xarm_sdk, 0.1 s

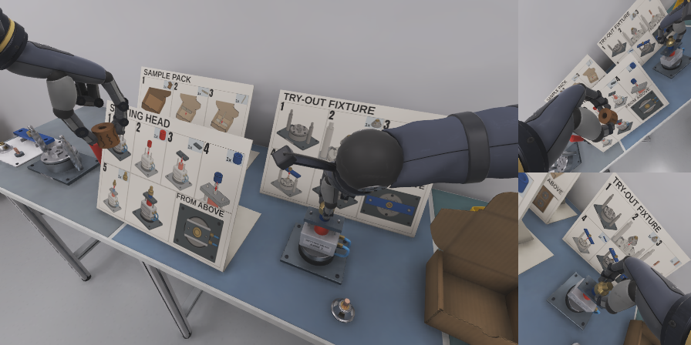R 486 -108 160, 0 1 -100, 99 -16 0, 23, tips 15 27 124, 24 65 125, 6 65 125, -10 40 63, -21 39 56. L 465 270 331, 0 0 -100, -86 51 0, 25, tips 15 -26 124, 24 -66 125, 7 -66 125, -10 -43 56, -22 -42 51. Base. Camera 135 5 533, 77 5 -64, 6 -100 0
right.set_servo_cartesian([485.5, -108.4, 159.9, 179.9, -0.3, 80.9])
right.set_gripper_position(200)
right.move_thumb(15.1, 27.4, 124.1)
right.move_index(24.0, 64.7, 125.3)
right.move_middle(6.1, 65.3, 125.3)
right.move_ring(-9.8, 40.1, 63.2)
right.move_little(-20.9, 39.3, 56.4)
left.set_servo_cartesian([465.0, 270.2, 331.5, 179.8, -0.1, -120.8])
left.set_gripper_position(224)
left.move_thumb(15.4, -25.6, 124.1)
left.move_index(24.0, -65.6, 125.3)
left.move_middle(6.5, -66.0, 125.2)
left.move_ring(-10.4, -42.9, 56.0)
left.move_little(-22.0, -41.9, 50.9)
base.move(0.0, 0.0, 0.0)

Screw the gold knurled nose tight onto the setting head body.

right.set_servo_cartesian([485.9, -108.3, 160.8, 179.9, -0.3, 72.9])
right.set_gripper_position(68)
right.move_thumb(15.9, 38.2, 121.3)
right.move_index(23.1, 60.0, 124.2)
right.move_middle(6.0, 60.9, 123.6)
right.move_ring(-9.8, 40.1, 61.2)
right.move_little(-20.4, 39.8, 54.5)
left.set_servo_cartesian([464.9, 270.1, 331.6, 179.8, -0.1, -120.8])
left.set_gripper_position(91)
left.move_thumb(16.6, -37.6, 121.1)
left.move_index(23.0, -58.6, 123.3)
left.move_middle(6.0, -60.6, 123.1)
left.move_ring(-10.2, -42.8, 55.8)
left.move_little(-21.6, -41.9, 50.8)
